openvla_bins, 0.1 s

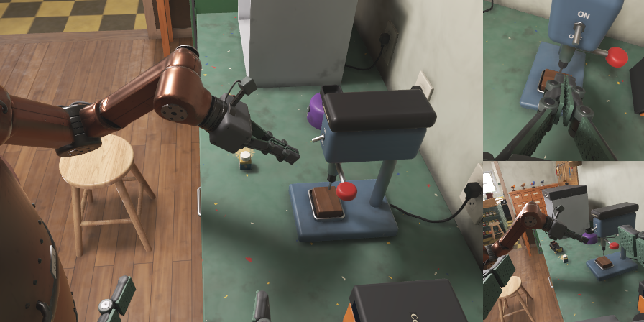R -51 138 476, 18 -65 73, 98 5 -20, 138. L 97 -14 909, 79 38 48, 8 71 -69, 1. Camera 853, 1 -70 -72

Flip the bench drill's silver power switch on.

128 128 128 128 128 128 255 131 127 127 128 128 128 0
